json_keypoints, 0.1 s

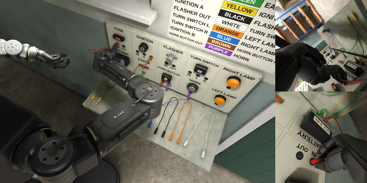R 630 17 220, 97 21 8, 1 31 -95, 2, tips 9 30 105, 19 44 104, 5 46 105, -8 36 47, -18 35 43. L 432 160 246, 87 -42 -24, 48 84 24, 21, tips 13 -22 105, 20 -56 105, 5 -56 105, -8 -34 55, -18 -33 50. Base. Camera 85 -420 868, 47 27 -84, 48 -88 -1
{"right": {"points": [512.9, -8.6, 210.4, 629.7, 13.2, 230.2, 629.9, 20.0, 209.1], "thumb": [9.3, 30.3, 104.7], "index": [19.5, 44.1, 104.2], "middle": [5.2, 46.0, 105.1], "ring": [-8.4, 36.0, 47.3], "little": [-18.0, 34.7, 42.9]}, "left": {"points": [327.2, 210.5, 274.9, 441.8, 176.9, 251.0, 422.2, 142.2, 241.0], "thumb": [12.6, -22.3, 104.7], "index": [20.3, -55.7, 105.1], "middle": [5.1, -56.1, 104.9], "ring": [-8.2, -34.2, 55.3], "little": [-18.3, -33.3, 49.5]}, "base": [0.0, 0.0, 0.000]}

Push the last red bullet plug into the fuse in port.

{"right": {"points": [511.8, -9.1, 210.2, 628.7, 12.5, 229.2, 629.0, 18.6, 210.2], "thumb": [13.3, 39.3, 101.7], "index": [19.5, 46.1, 104.2], "middle": [5.2, 45.0, 104.1], "ring": [-8.4, 35.0, 50.3], "little": [-17.0, 33.7, 44.9]}, "left": {"points": [328.9, 210.5, 274.3, 443.4, 176.9, 250.2, 423.9, 142.4, 240.2], "thumb": [12.2, -21.7, 104.7], "index": [20.3, -55.5, 105.2], "middle": [5.2, -56.7, 104.9], "ring": [-8.2, -34.3, 55.4], "little": [-18.1, -33.4, 49.4]}, "base": [0.1, 0.0, 0.000]}
